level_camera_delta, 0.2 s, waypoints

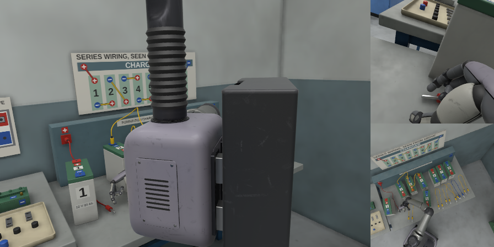R -242 459 833, 13 86 -50, -94 -5 -33, 22, tips 13 16 104, 13 63 105, 5 36 62, -8 33 55. Base. Camera 503, -1 22 97, 100 4 0

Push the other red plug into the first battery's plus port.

R481497511523483522501t500499500i500501500m500500500r500500501 B500500500
